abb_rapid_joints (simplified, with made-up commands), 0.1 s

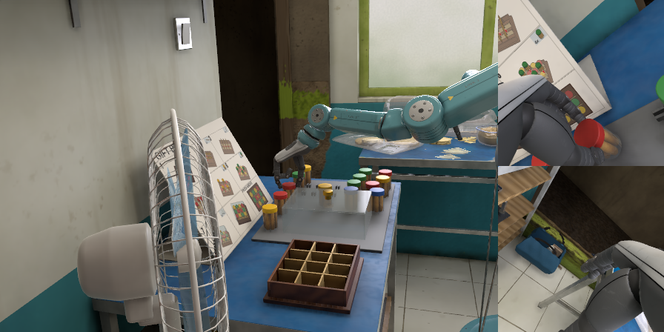R joints -26 42 16 144 32 -76 26, 316 -332 869, -6 0 -100, 100 0 -6, 96, tips 15 -12 123, 21 106 124, 4 106 125. L joints 63 14 -40 47 16 -62 40, 699 252 850, 0 0 -100, -95 -31 0, 22, tips 15 -21 125, 15 -72 126, 6 -43 74. Torso joints 308. Base. Camera 222 1514 1300, 41 -87 -28, -91 -41 -6
T_ROB_R: MoveAbsJ [-25.9,42.4,16.0,143.8,31.7,-75.8,25.9], v10, fine, tool0;
T_ROB_R: g_MoveTo 96.0;
T_ROB_R: Set_thumb [15.0,-12.0,123.1];
T_ROB_R: Set_index [21.2,105.6,124.3];
T_ROB_R: Set_middle [4.0,106.3,125.3];
T_ROB_L: MoveAbsJ [63.0,14.2,-39.6,47.1,16.4,-62.0,40.1], v10, fine, tool0;
T_ROB_L: g_MoveTo 21.8;
T_ROB_L: Set_thumb [15.3,-20.9,124.8];
T_ROB_L: Set_index [15.4,-72.0,125.6];
T_ROB_L: Set_middle [6.4,-43.3,74.4];
Set_torso [308.2];
Set_base [0.0,0.0,0.0];

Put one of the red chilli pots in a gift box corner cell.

T_ROB_L: MoveAbsJ [63.6,15.3,-39.0,50.7,17.1,-65.6,39.7], v150, fine, tool0;
T_ROB_L: g_MoveTo 5.8;
T_ROB_L: Set_thumb [16.3,-29.9,122.8];
T_ROB_L: Set_index [16.4,-64.0,123.6];
T_ROB_L: Set_middle [6.4,-43.3,71.4];
Set_base [0.0,0.3,0.0];
